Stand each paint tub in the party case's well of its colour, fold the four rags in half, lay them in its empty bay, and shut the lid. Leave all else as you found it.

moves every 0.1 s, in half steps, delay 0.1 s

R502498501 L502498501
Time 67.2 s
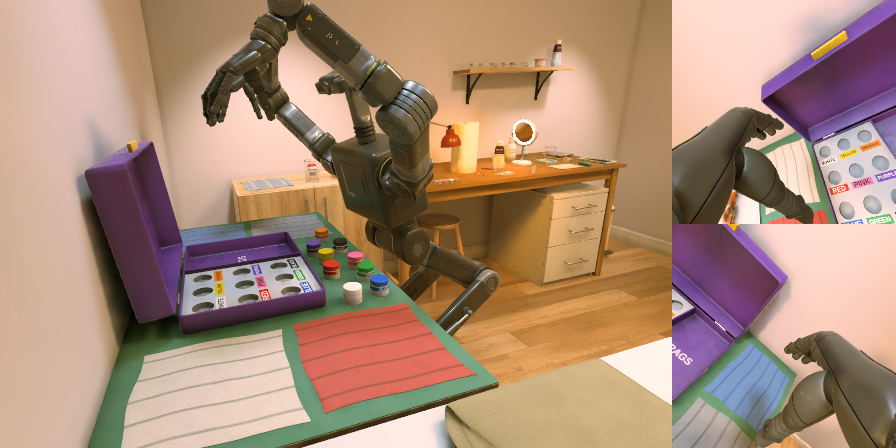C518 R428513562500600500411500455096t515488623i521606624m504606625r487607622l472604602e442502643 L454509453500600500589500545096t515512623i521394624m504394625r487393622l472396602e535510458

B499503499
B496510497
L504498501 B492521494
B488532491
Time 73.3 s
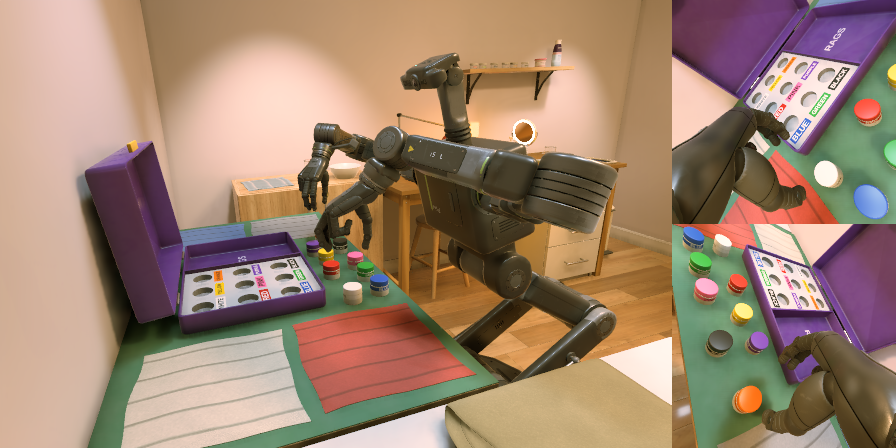C518 R483579549500600500454500411061t515509624i524585625m506585625r490540567l478539560e522551640 L503577449500600500599500489061t515491624i524415625m506415625r490460566l478461560e579537386

L505516509500504500500
L505506504500502500500
L503500500
hold
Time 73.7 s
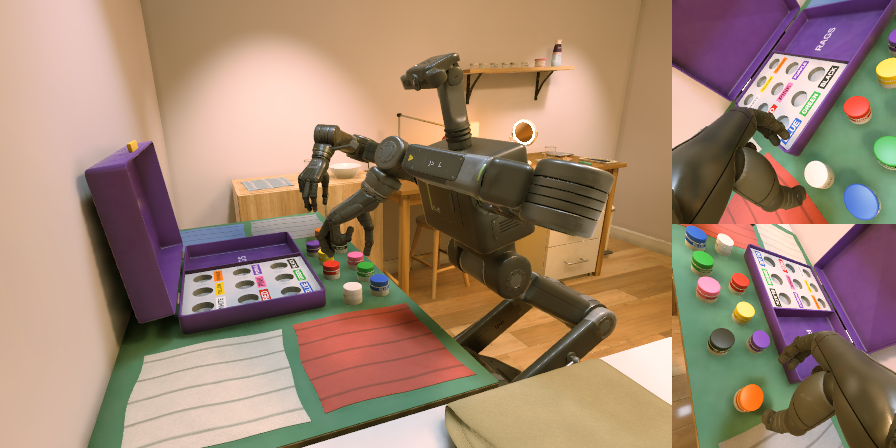C518 R484580549500600500454500411061t515509624i524585625m506585625r490540567l478539560e523551640 L504579451500600500599500487061t515491624i524415625m506415625r490460566l478461560e578538386

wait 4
R503496500 L503496500
hold
hold
hold
L503508500
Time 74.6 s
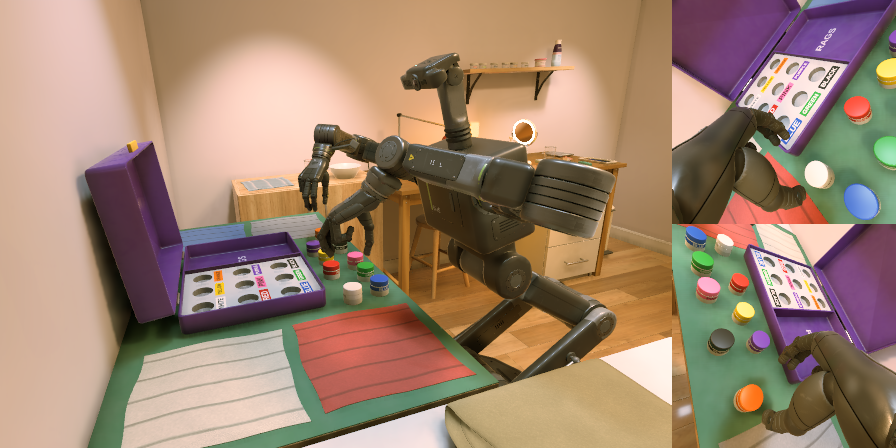C518 R484579549500600500454500411061t515509624i524585625m506585625r490540567l478539560e522551640 L504579451500600500599500487061t515491624i524415625m506415625r490460566l478461560e578538386

L503520500e500504500
L503534500e503506497
L504542501
L504550501
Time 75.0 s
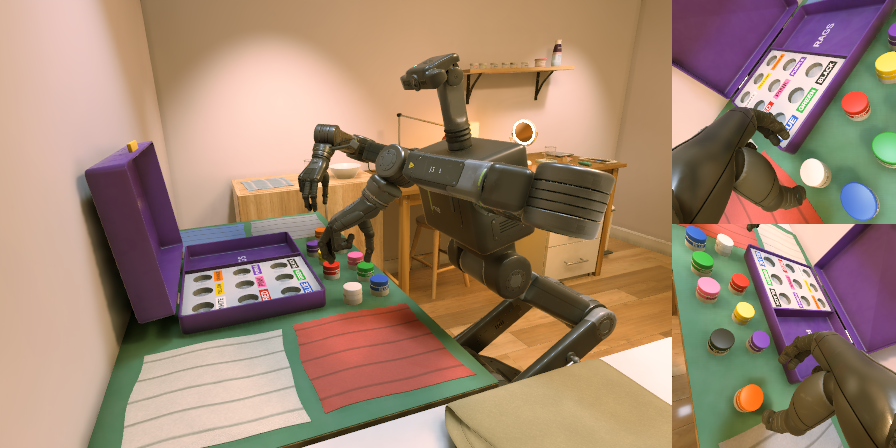C518 R484579549500600500454500411061t515509624i524585625m506585625r490540567l478539560e522551640 L504586451500600500599500488061t515491624i524415625m506415625r490460566l478461560e578539386

L504554501
L506552499
L506548499
L506540499
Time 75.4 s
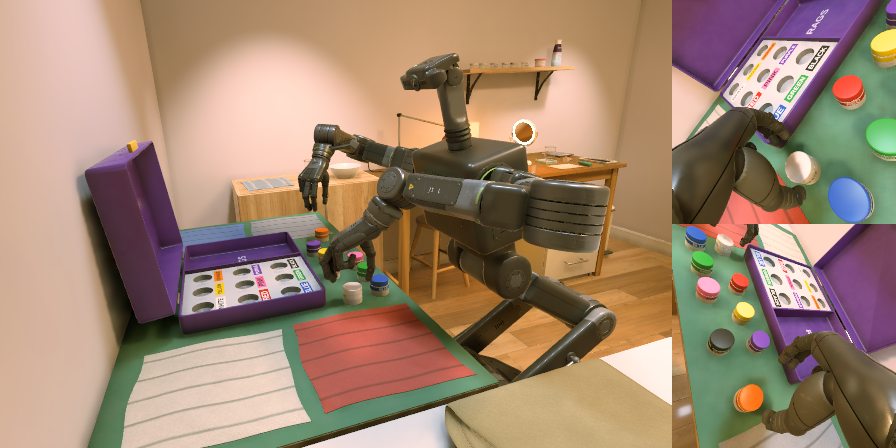C518 R484579549500600500454500411061t515509624i524585625m506585625r490540567l478539560e522551640 L505597451500600500599500487061t515491624i524415625m506415625r490460566l478461560e578544385

L503528500
hold
L503502500
hold
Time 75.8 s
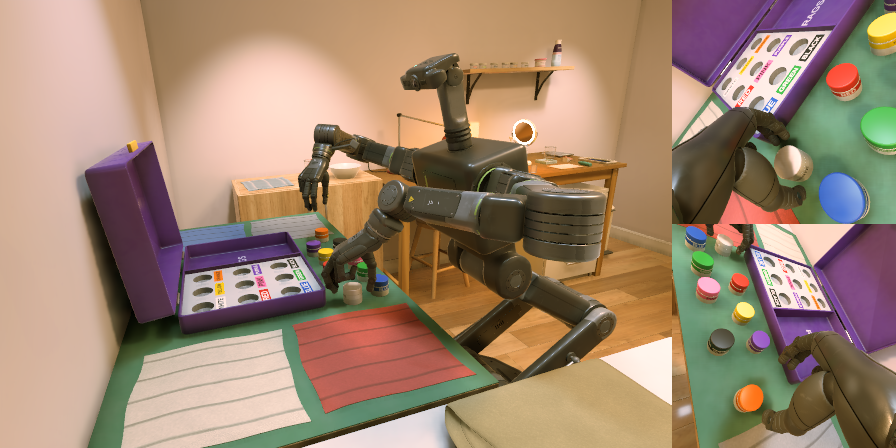C518 R484579549500600500454500411061t515509624i524585625m506585625r490540567l478539560e522551640 L505601451500600500599500487061t515491624i524415625m506415625r490460566l478461560e578546384

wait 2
L500498500t500494500i500506500m500506500
Lt500489500i500511500m500511500
Lt500488500i500512500m500512500
Lt500489500i500512500m500512500
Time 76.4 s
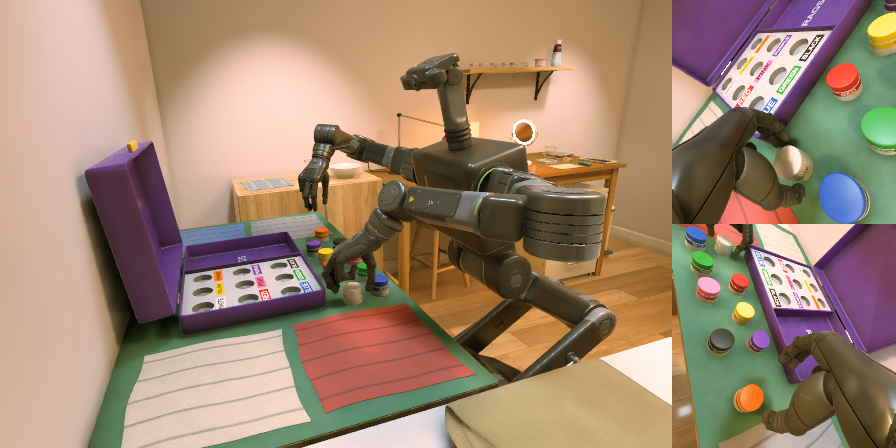C518 R484579549500600500454500411061t515509624i524585625m506585625r490540567l478539560e522551640 L505601451500600500599500487047t515484624i524422625m506422625r490460566l478461560e577546385

Lt500491500i500505500m500505500
Lt500502500i500501500m500501500
Lt500496499i499502499m500502499
Lt501489497i499506498m500506497r500500497l501500497
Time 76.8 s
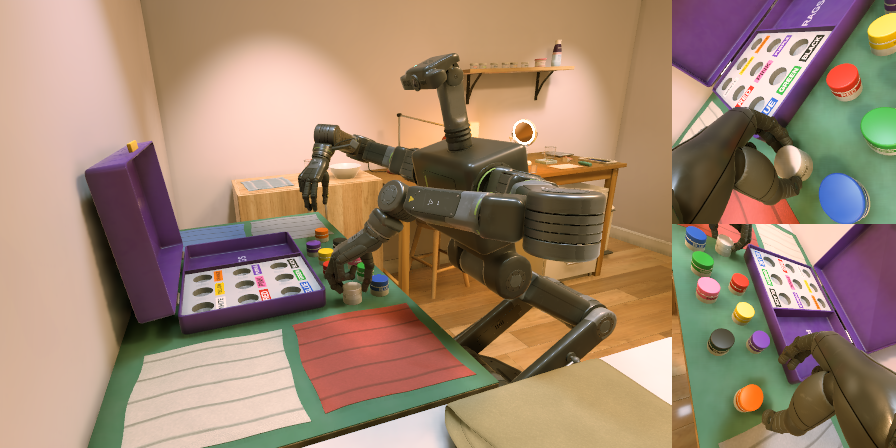C518 R484579549500600500454500411061t515509624i524585625m506585625r490540567l478539560e522551640 L505601451500600500599500487038t515480625i524428626m506428626r490460566l478461560e577546385

Lt501483496i499508498m500508497
Lr500500497
Lt501483496i499509498m500508498r500500497l501499497
Li499509499
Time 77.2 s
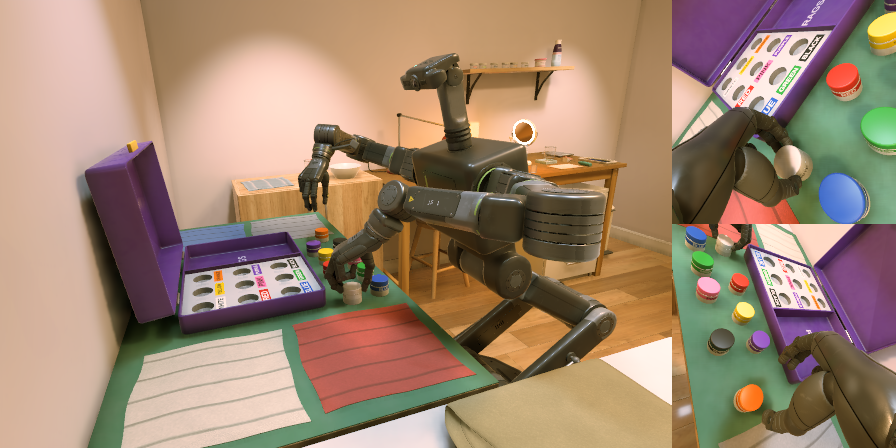C518 R484579549500600500454500411061t515509624i524585625m506585625r490540567l478539560e522551640 L505601451500600500599500487034t515478624i524429625m506429625r490460563l479461557e577546385

Lr500500497
Lm500509498r500500497l500500498
hold
L503496500i499509498r500499497l500500498
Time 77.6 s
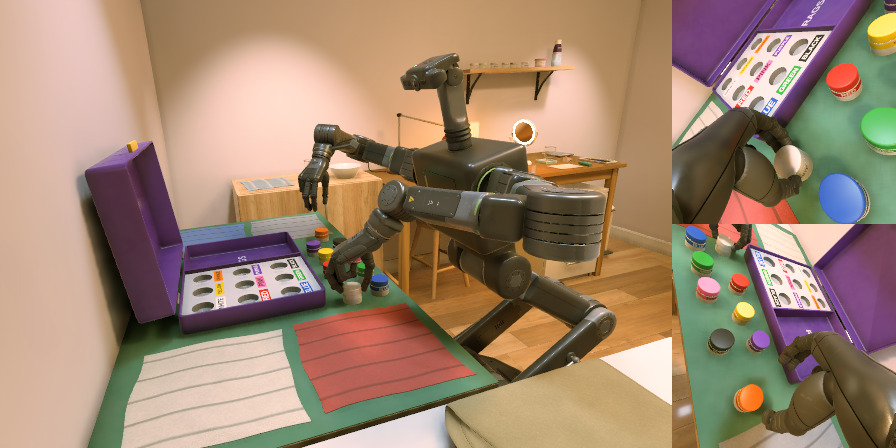C518 R484579549500600500454500411061t515509624i524585625m506585625r490540567l478539560e522551640 L505601451500600500599500487034t515478624i524429626m506429625r490460559l479460554e577546385

L503488500
L503474500
L501456498r500499499l500499499
L498440499e505468504
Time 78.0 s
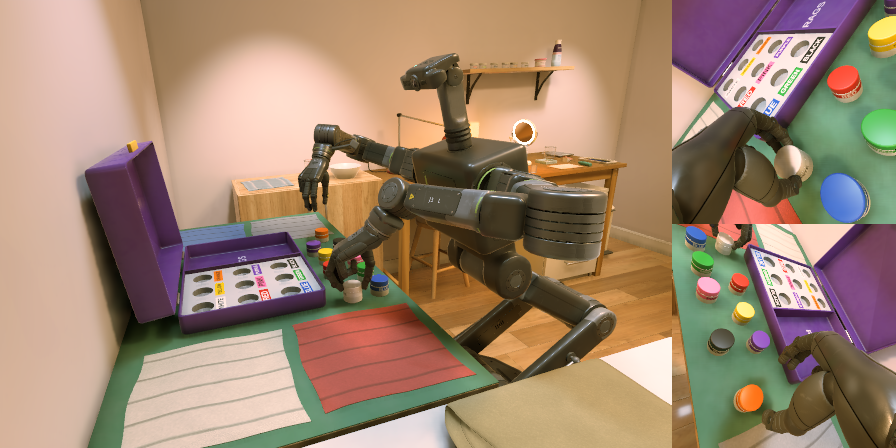C518 R484579549500600500454500411061t515509624i524585625m506585625r490540567l478539560e522551640 L505597451500600500599500488034t515478624i524429626m506429625r490459557l479460552e578544385

L487426497501498498500
L469422493r499499499l500499499
L439442489500494500500
L413468483500490500500
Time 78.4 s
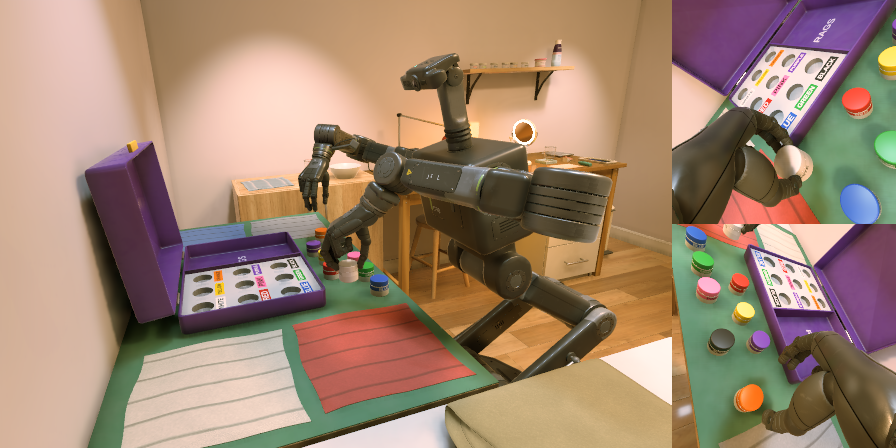C518 R484579549500600500454500411061t515509624i524585625m506585625r490540567l478539560e522551640 L500583449500600500599500489034t515478624i524429626m506429625r490458556l478459551e575538387

L400488480500488500500e437486526
L397496477500490500500e437490529
L398498479499490502500e439494530
L398498479499490502500e435500535
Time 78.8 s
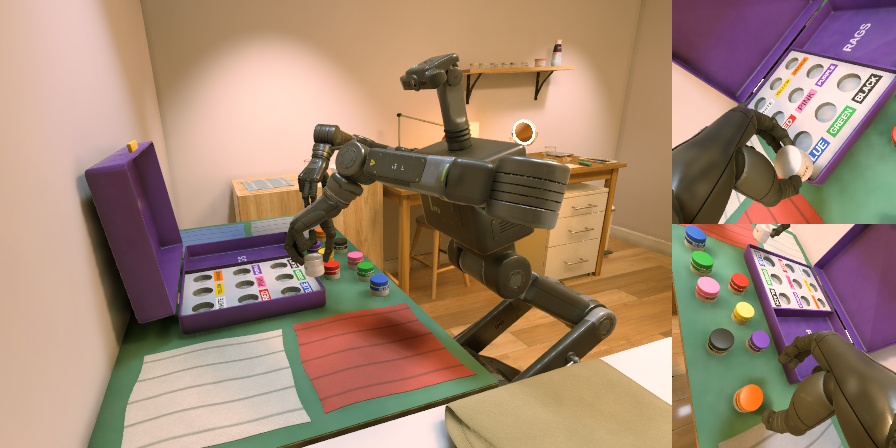C518 R483579549500600500454501411061t515509624i524585625m506585625r490540567l478539560e522551640 L479581445501600501600499496034t515478624i524429626m506429625r490458556l478458551e562536393

L397498477499490502500e434500539
Re502496501 L397498477500490503500e434502542
L397502477500488503500
L397496477500488503500
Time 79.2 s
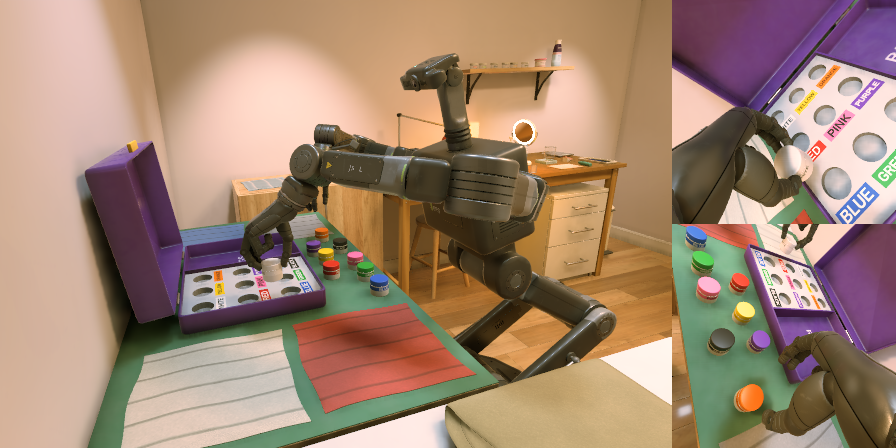C518 R483579549500600500454500411061t515509624i524585625m506585625r490540567l478539560e523550640 L458581441501600501600498503034t515478624i524429626m506429625r490458556l478458551e548536402

L398500479499490502500
L401500478499490502500
L410504480497490503500
L424510482497492503500
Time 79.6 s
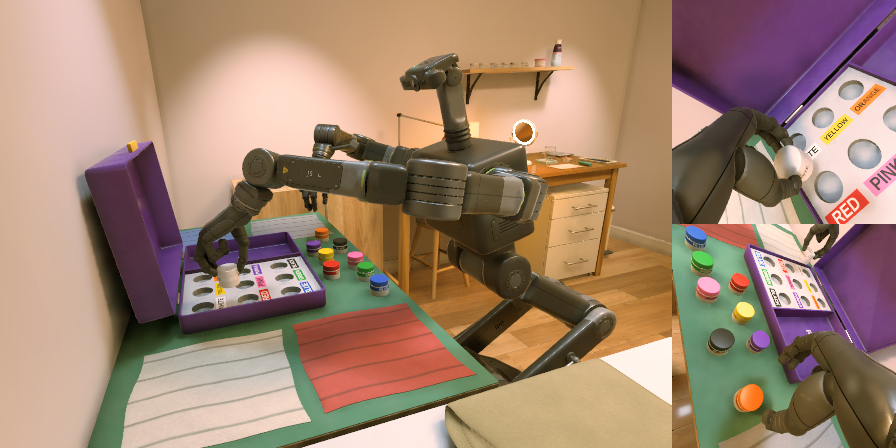C518 R483579549500600500454500411061t515509624i524585625m506585625r490540567l478539560e523550640 L436581436502600501599498511034t515478624i524429626m506429625r490458556l478458551e534539415

L450526488e461518551
L477540494500498503500
L494540495500498503500
L501530496
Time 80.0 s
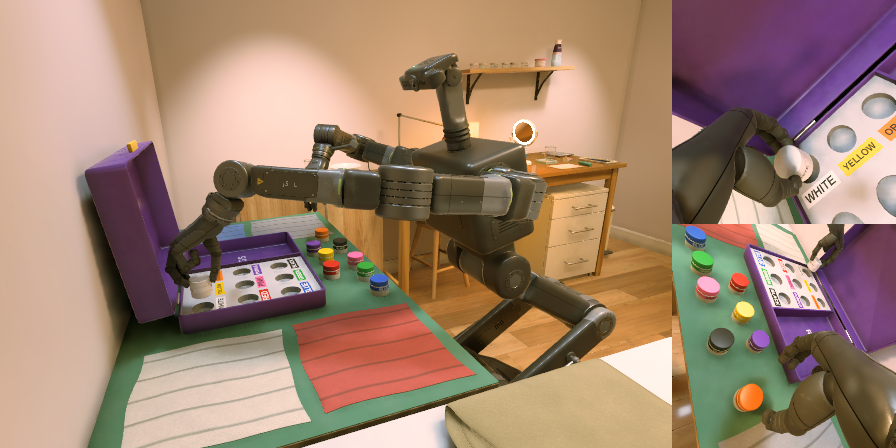C518 R483579549500600500454500411061t515509624i524585625m506585625r490540567l478539560e523550640 L427587435501600501599499514034t515478624i524429626m506429625r490458556l478458551e529543421

L501516498
L503504500
hold
hold
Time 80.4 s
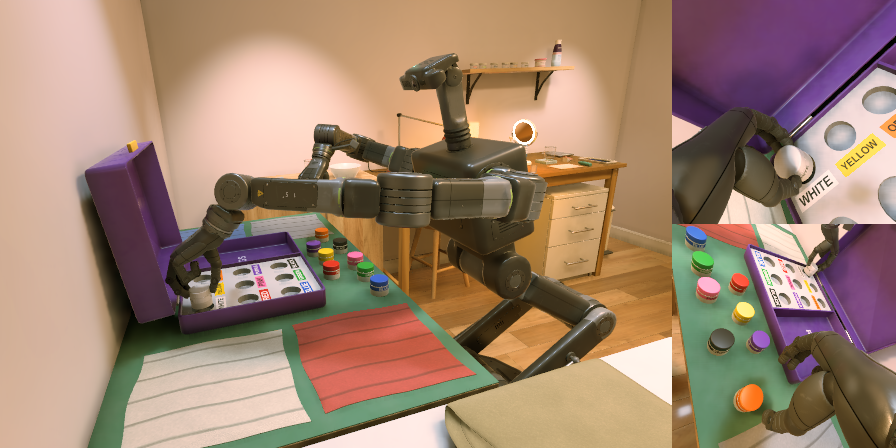C518 R484579549500600500454500411061t515509624i524585625m506585625r490540567l478539560e523550640 L427590435500600500599500514034t515478624i524429626m506429625r490458556l478458551e529545421

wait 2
L504502498
L504508498
L504514498
L504516498
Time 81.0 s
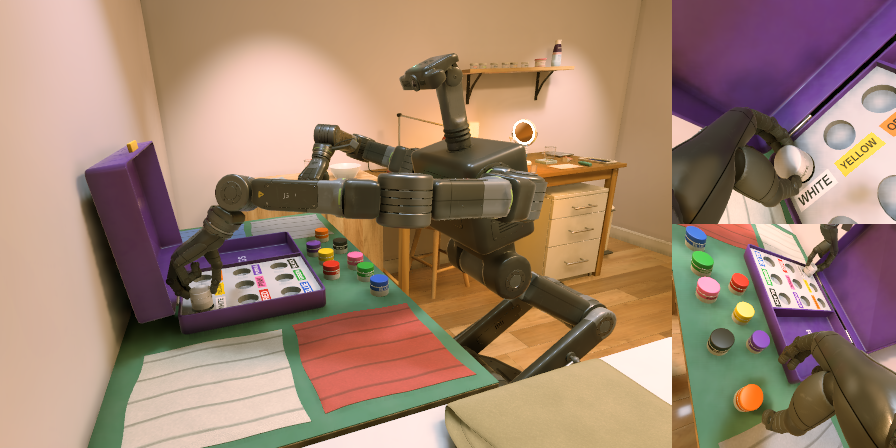C518 R484579549500600500454500411061t515509624i524585625m506585625r490540567l478539560e523550640 L427592434500600500599500514034t515478624i524429626m506429625r490458556l478458551e529545421

L504514498
L501510498
L501504498
L503500500
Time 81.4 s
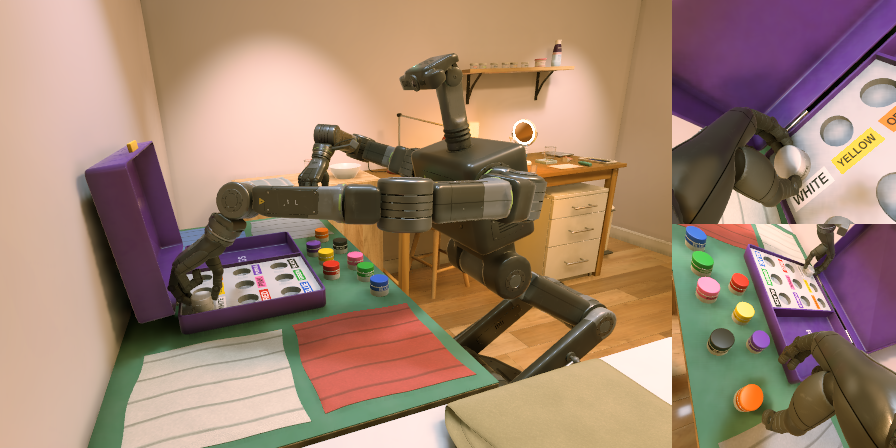C518 R484579549500600500454500411061t515509624i524585625m506585625r490540567l478539560e523550640 L427595434500600500599500514034t515478624i524429626m506429625r490458556l478458551e529547420

hold
hold
hold
Lt501492499i499505499m500504499r500499500
Lt500499500i500501500m500501500r500500499
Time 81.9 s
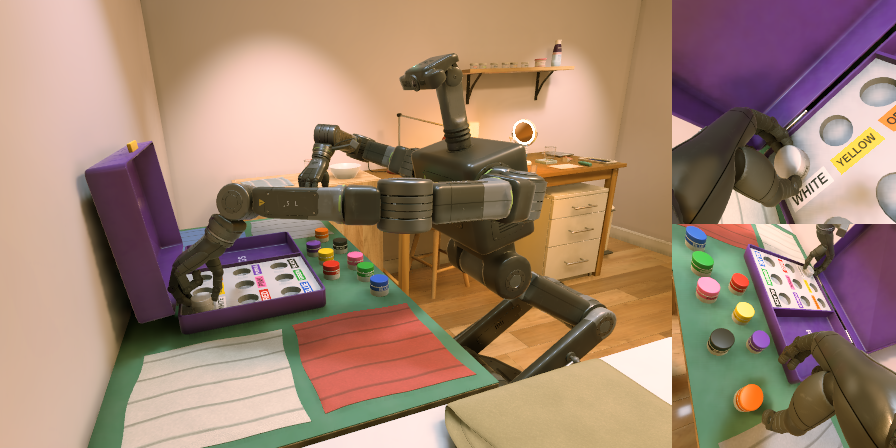C518 R484579549500600500454500411061t515509624i524585625m506585625r490540567l478539560e523550640 L427595434500600500599500514034t515479624i524429626m506429625r490458556l478458551e529547420

Lt500501500i500499500m500499500r500501500
Lt500501500i500498500m500498500r500501500
Lt500501500i500497500m500497500
Lt500502500i500497500m500497500r500499500
Lt500507500i500493500m500493500r500500503l501502502
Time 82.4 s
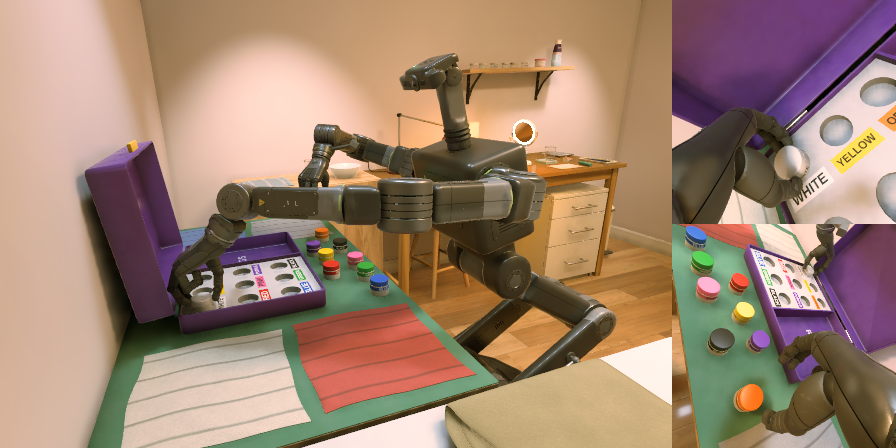C518 R484579549500600500454500411061t515509624i524585625m506585625r490540567l478539560e523550640 L427595434500600500599500514040t515481624i524426626m506426626r490459556l478458551e529547420

Lt500506500r500501504l501502505
Lt500503500r500501507l500501504
Ll500501503
Lr500500503l500499503
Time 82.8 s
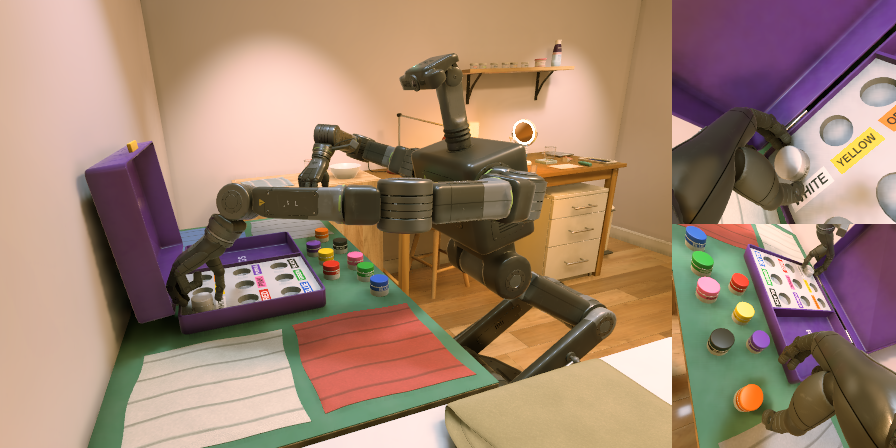C518 R484579549500600500454500411061t515509624i524585625m506585625r490540567l478539560e523550640 L427595434500600500599500514051t515487624i524420626m506420626r490460561l478460555e529547420

Lr500500502l500500503
Lr500500502
Lr500500502l500500502
Lr500500502
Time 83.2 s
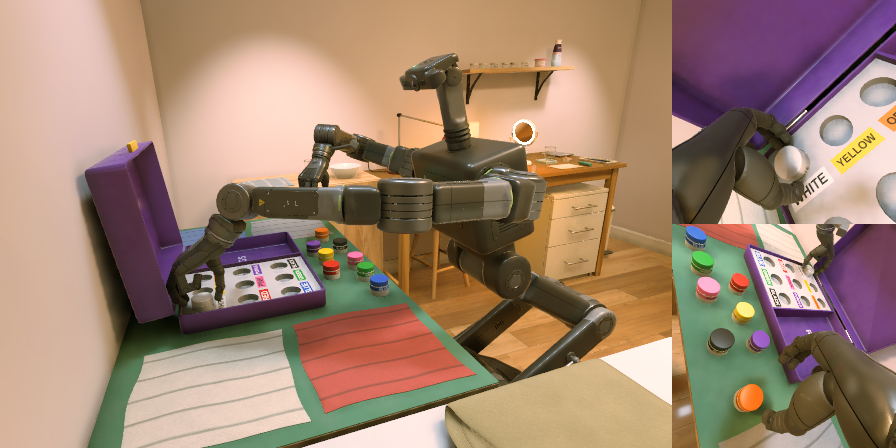C518 R484579549500600500454500411061t515509624i524585625m506585625r490540567l478539560e523550640 L427595434500600500599500514051t515486624i524420626m506420626r490460565l478460559e529547420

Lt500503500i500498500m500498500l501500501
L503488500t500506500i500495500m500495500
L503474500i500495500
L503456500l500501501
L509446505
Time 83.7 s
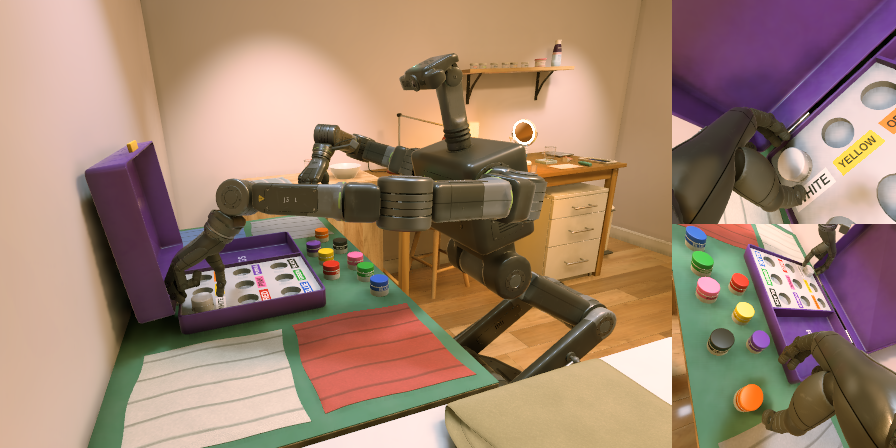C518 R484579549500600500454500411061t515509624i524585625m506585625r490540567l478539560e523550640 L427591434500600500599500514061t515491624i524415626m506415626r490460566l479460559e529545421

L527448524500502500500
L546460548500506500500e523464478
L560476565500508500500
L568490572500508500500
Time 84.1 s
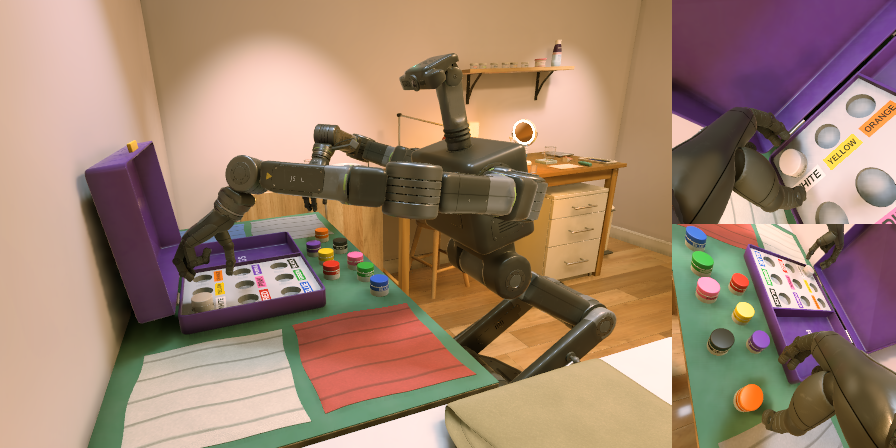C518 R484579549500600500454500411061t515509624i524585625m506585625r490540567l478539560e523550640 L435582443500600500599500511061t515492624i524415626m506415626r490460566l478461560e533538416

L573500575500508500500
L571500577501508498500
L571498577501510498500e515478491
L572498580501510498500
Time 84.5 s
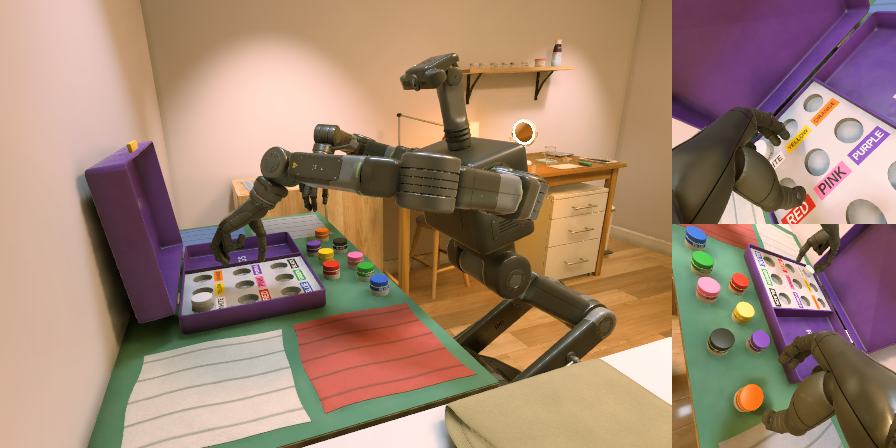C518 R484579549500600500454500411061t515509624i524585625m506585625r490540567l478539560e523550640 L449583459500600500600500505061t515492624i524415626m506415626r490460566l478461560e538535412

L573496578500508500500
L571498577500508500500
L571498577501510498500
L570498578501510498500e492482519
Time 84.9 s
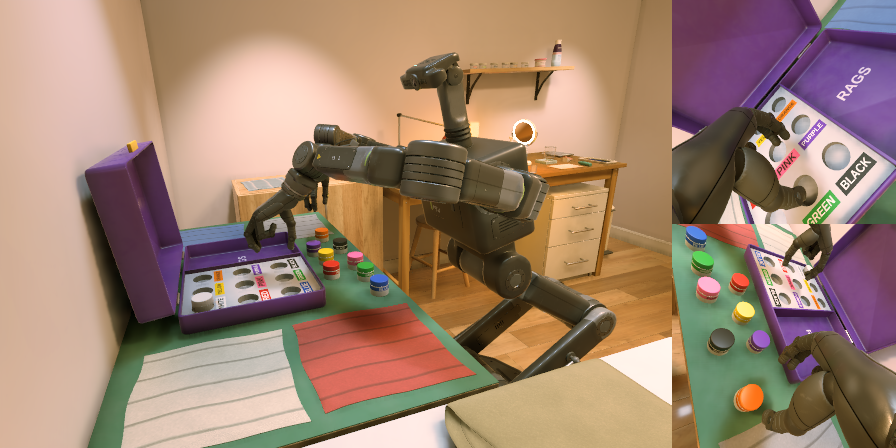C518 R484579549500600500454500411061t515509624i524585625m506585625r490540567l478539560e523550640 L464583475499600500600501499061t515492624i524415626m506415626r490460566l478461560e539531413

L570498578500508497500e491476524
L571498577498508499500e488476527
L571498577500508500500e487478531
L568500574500508500500
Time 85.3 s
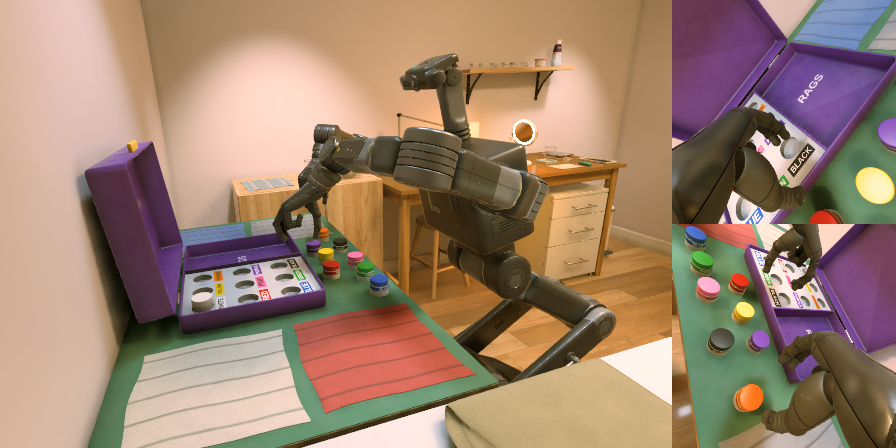C518 R484579549500600500454500411061t515509624i524585625m506585625r490540567l478539560e523550640 L478583492500600500600500493061t515492624i524415626m506415626r490460566l478461560e537526418

L560510565501508498500
L551522555501508498500
L535538534
L522552518500502500500
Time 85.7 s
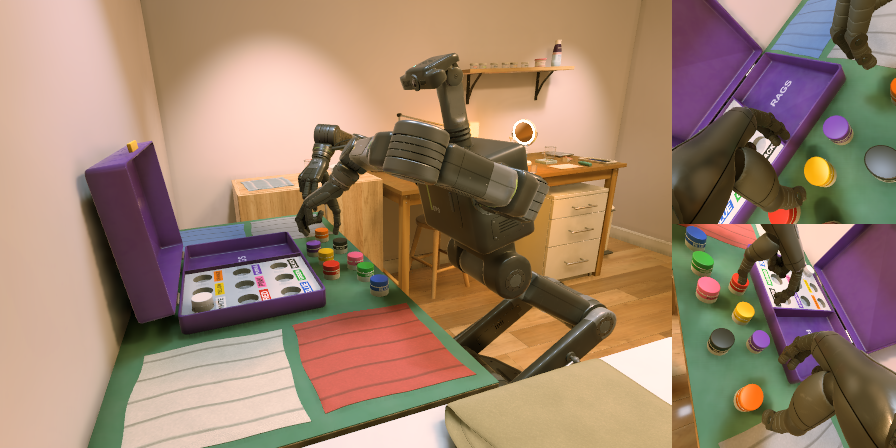C518 R484579549500600500454500411061t515509624i524585625m506585625r490540567l478539560e523550640 L488587503500600500599500488061t515492624i524415626m506415626r490460566l478461560e533526424

L511558506e483526512
L504556501e485526509
L503544500e489522504
L503532500
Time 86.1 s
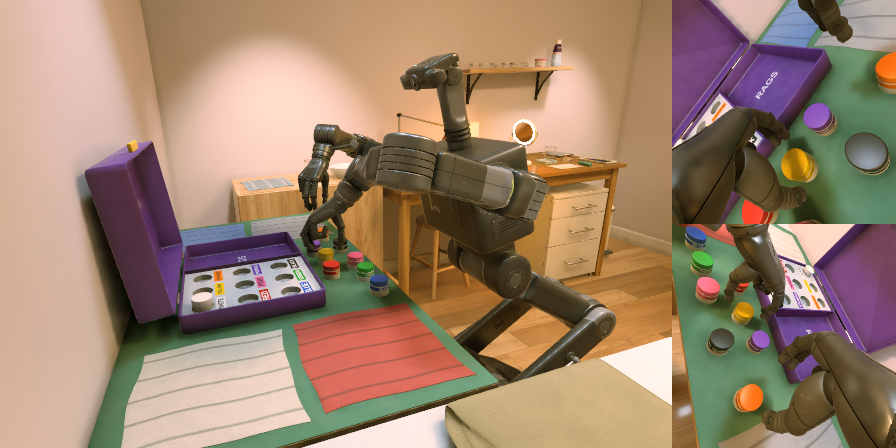C518 R484579549500600500454500411061t515509624i524585625m506585625r490540567l478539560e523550640 L489599504500600500599500488062t515492624i524415626m506415626r490460566l478461560e530531425

L501512498
hold
L501498498
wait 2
Lt500494500i500505500m500506500
Lt500488500i500511500m500511500
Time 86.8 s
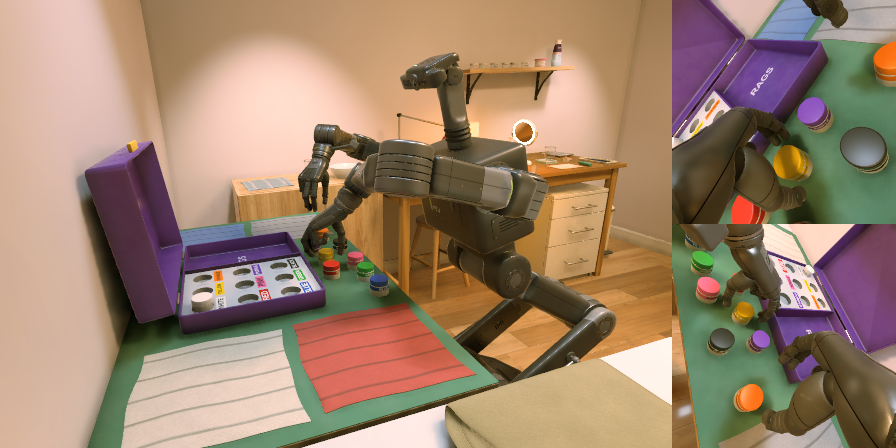C518 R484579549500600500454500411061t515509624i524585625m506585625r490540567l478539560e523550640 L489601505500600500599500488061t515492624i524415626m506415626r490460566l478461560e529533426

Lt500487500i500511500m500512500
Lt500489500i500512500m500513500
Lt500491500i500506500m500506500
Lt500503500i500506500m500501500
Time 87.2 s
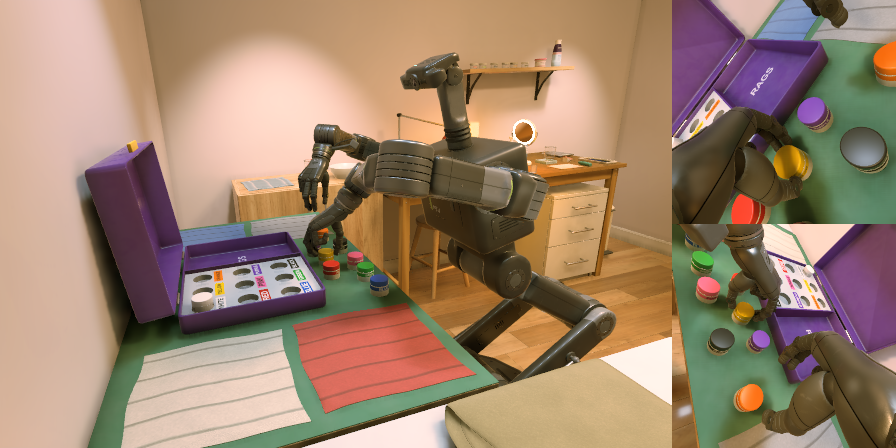C518 R484579549500600500454500411061t515509624i524585625m506585625r490540567l478539560e523550640 L489601505500600500599500488037t515480625i524428626m506428626r490460566l478461560e529533426

Lt500496499i499503499m500504498r500500499l501500499
Lt501489497i499506498m500507497r500500497l501500497
Lt501483496m500507497
Lt501487497i499504499m500505498r500500497l501500497
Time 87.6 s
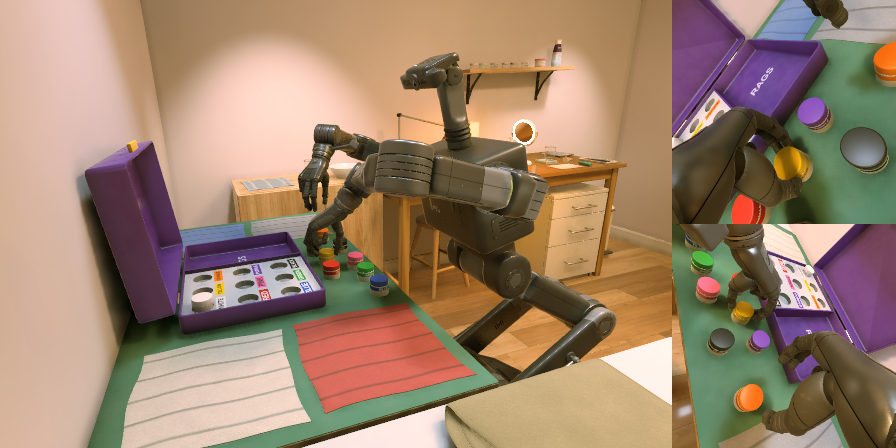C518 R484579549500600500454500411061t515509624i524585625m506585625r490540567l478539560e523550640 L489601505500600500599500488035t515480624i524430625m506429625r490460564l479461558e529533426

Lt501487498i499506499m500507498r500500497l501500497
hold
Lr500500497l500500498
Lr500500497l500500498
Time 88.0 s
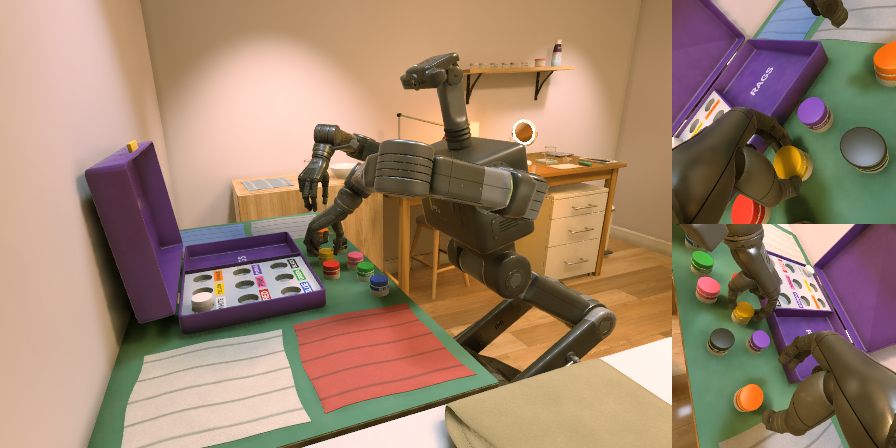C518 R484579549500600500454500411061t515509624i524585625m506585625r490540567l478539560e523550640 L489601505500600500599500488035t515480624i524430625m507429625r490460561l479461555e529533426

hold
L503496500r500499497l500499498
L501488498
L501474498
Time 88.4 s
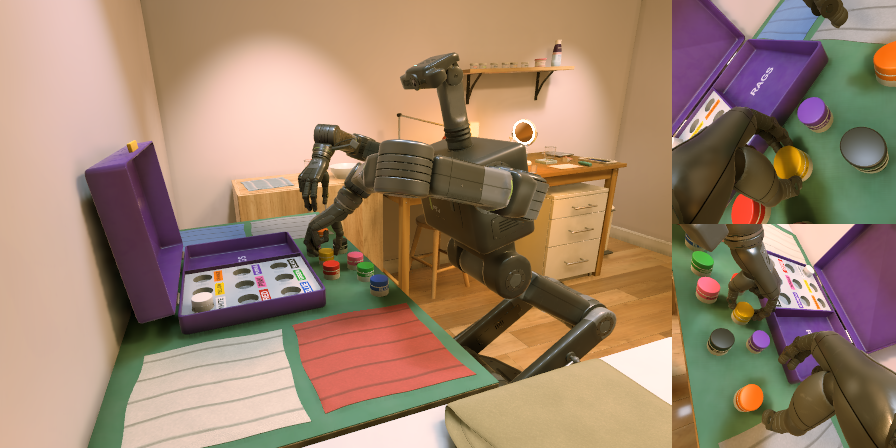C518 R484579549500600500454500411061t515509624i524585625m506585625r490540567l478539560e523550640 L489601505500600500599500488035t515480624i524430625m507429625r490460558l479460553e529532426

L501458498
L501442498t500487498r499499499l500499499
L494428492e518464494
L483422483e523464491
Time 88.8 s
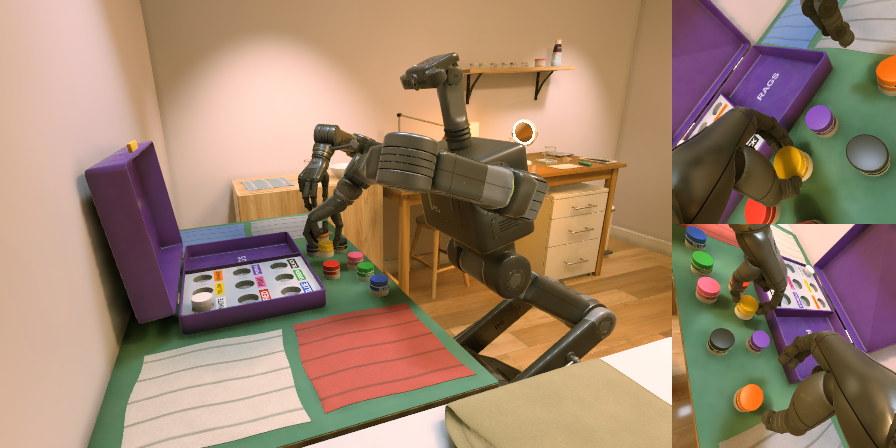C518 R484579549500600500454500411061t515509624i524585625m506585625r490540567l478539560e523549640 L489591504500600500599500488035t515480624i524430625m507429625r490459557l478460552e532527425

L458438463500498500500r500498499l500499499e521478484
L437464448500494500500
L423482436500492500500
L421494435500494500500t501486497
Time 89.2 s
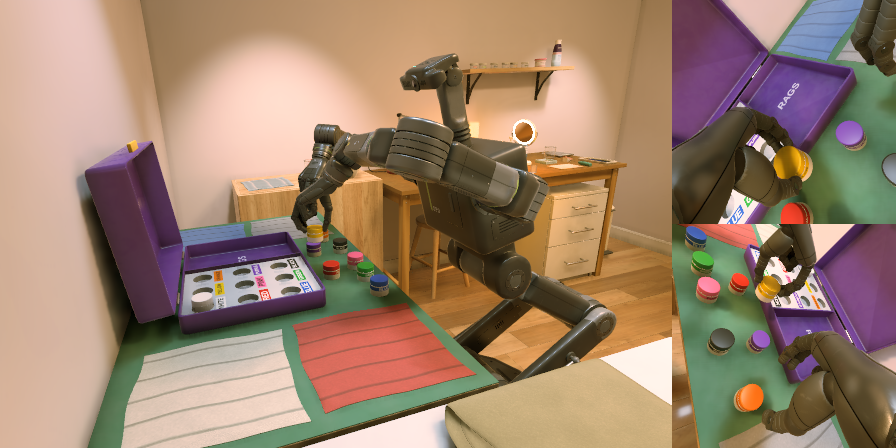C518 R484579549500600500454500411061t515509624i524585625m506585625r490540567l478539560e523550640 L478581496500600500600500490035t515480625i524430625m507429625r490457556l478458551e535526420

L421498435502494501500t501484496m499508498
L421498435502494501500t501483496i499508499e496520492
L421498435502494501500t501482496i499508498m499509498e494518498
L420496437499494502500t501483496i499509498e488520505
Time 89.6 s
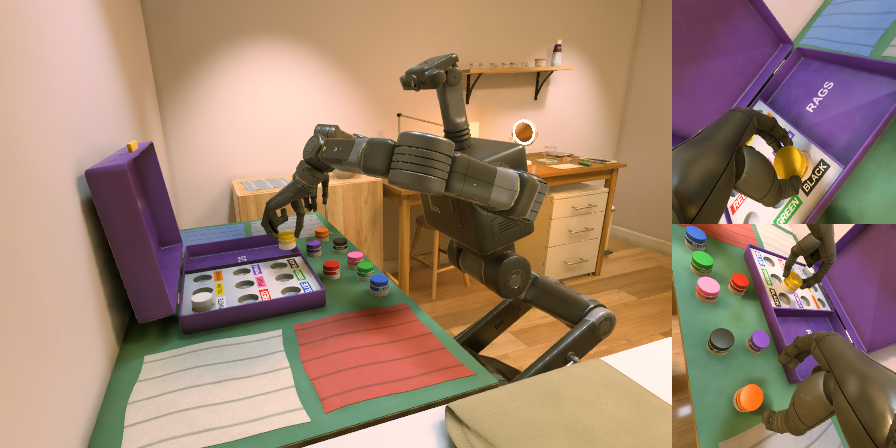C518 R483579549500600500454500411061t515509624i524585625m506585625r490540567l478539560e523550640 L464581485501600500600499494035t515479624i524429626m506429625r490457556l478458551e535529418

L421496435499494502500e484522510
L423500436499494502500e484520513
L420496437500494503500e481518520
L421498435500494503500e474522528
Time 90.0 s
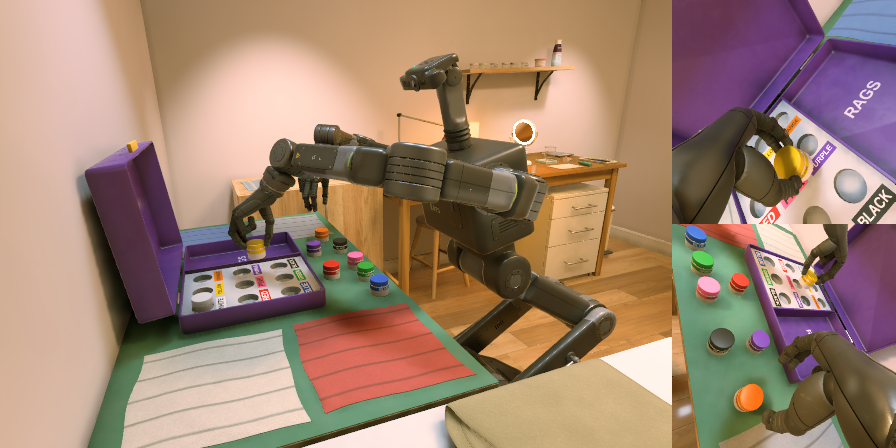C518 R483579549500600500454500411061t515509624i524585625m506585625r490540567l478539560e523550640 L445581470501600500600499499034t515479624i524430625m506429626r490457556l478458551e531534421

L423498436500494503500
L424498438500494503500
L432504447500494500500
L443510456500494500500
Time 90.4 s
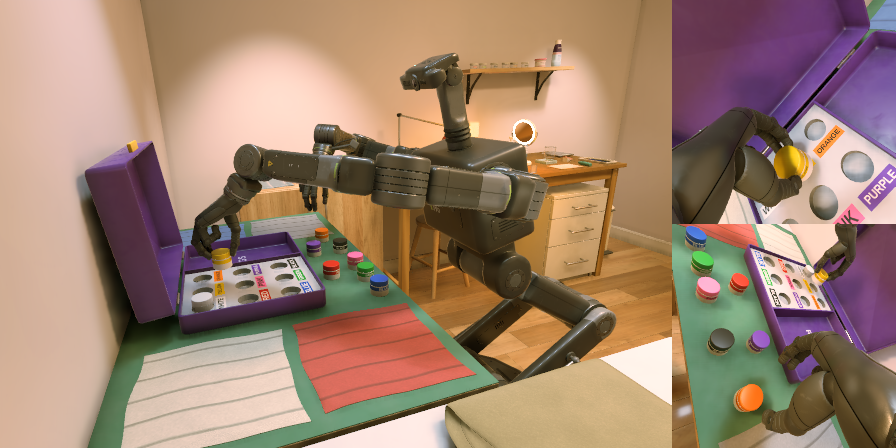C518 R484579549500600500454500411061t515509624i524585625m506585625r490540567l478539560e523550640 L428581457500600500600500503034t515479624i524430625m506429626r490457556l478458551e525540430

L466526472
L486538486
L498538496
L503528497
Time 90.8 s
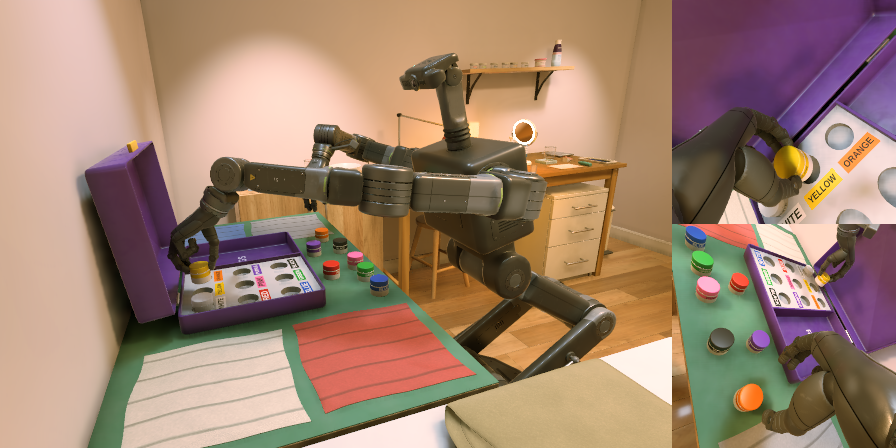C518 R484579549500600500454500411061t515509624i524585625m506585625r490540567l478539560e523550640 L421587452501600500600499505034t515479624i524430625m506429626r490457556l478458551e522545434

L503514500
hold
hold
hold
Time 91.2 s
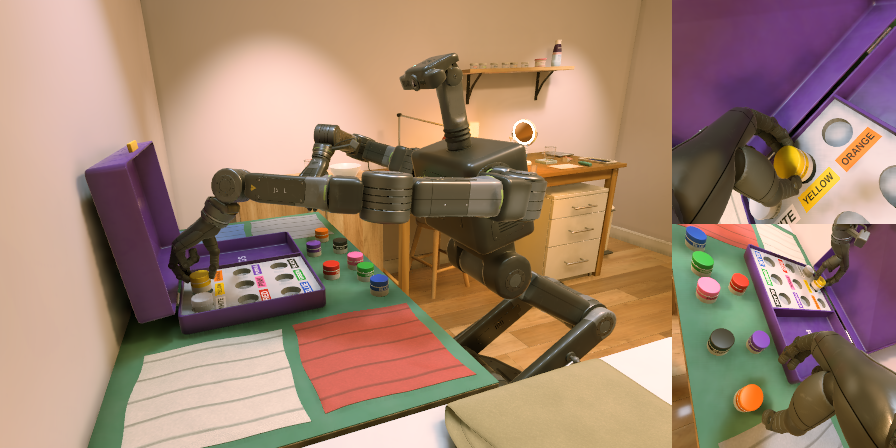C518 R484579549500600500454500411061t515509624i524585625m506585625r490540567l478539560e523550640 L421590452500600500600500505034t515479624i524430625m506429626r490457556l478458551e522546433

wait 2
L506502499
L506508499t500483496
L504514498
L503514500
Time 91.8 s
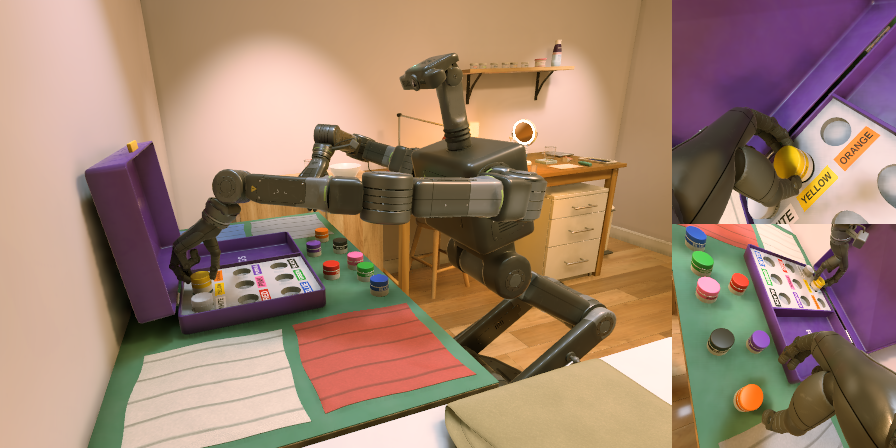C518 R484579549500600500454500411061t515509624i524585625m506585625r490540567l478539560e523550640 L422592452500600500600500505034t515479624i524430625m506429626r490457556l478458551e522547433

L503514500
L504512498e500500500
hold
hold
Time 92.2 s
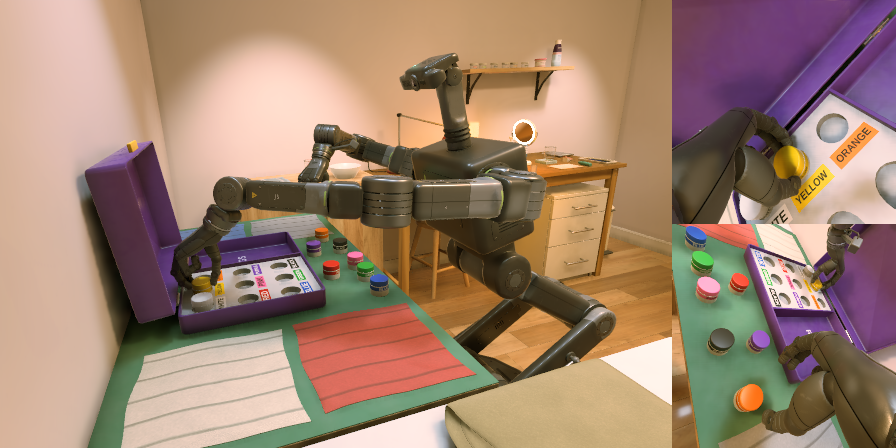C518 R484579549500600500454500411061t515509624i524585625m506585625r490540567l478539560e523550640 L422595452500600500600499505034t514479624i524430625m506429626r490457556l478458551e522547432

hold
Lt500487498i499507499m500507498
L503498500t500496499i500502499m500503499
Lt500501500i500499500m500499500
Lt500501500i500498500
